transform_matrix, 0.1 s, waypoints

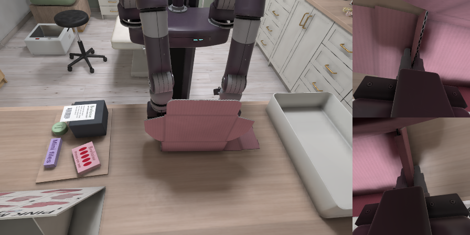R 472 -93 855, 1 0 -100, -3 -100 0, 15. L 485 131 837, 13 -1 -99, -4 -100 1, 7. Base. Camera 927 -103 1446, -65 9 -76, 8 100 5
right matrix: 0.999 -0.035 0.011 0.472 -0.035 -0.999 0.002 -0.093 0.011 -0.002 -1.000 0.855; gripper: 0.015
left matrix: 0.991 -0.037 0.126 0.485 -0.035 -0.999 -0.014 0.131 0.127 0.010 -0.992 0.837; gripper: 0.007
base: 0.000 0.000 0.000

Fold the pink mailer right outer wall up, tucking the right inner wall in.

right matrix: 0.999 -0.035 0.008 0.472 -0.035 -0.999 -0.013 -0.095 0.008 0.013 -1.000 0.854; gripper: 0.010
left matrix: 0.991 -0.036 0.128 0.485 -0.035 -0.999 -0.007 0.133 0.128 0.002 -0.992 0.831; gripper: 0.000
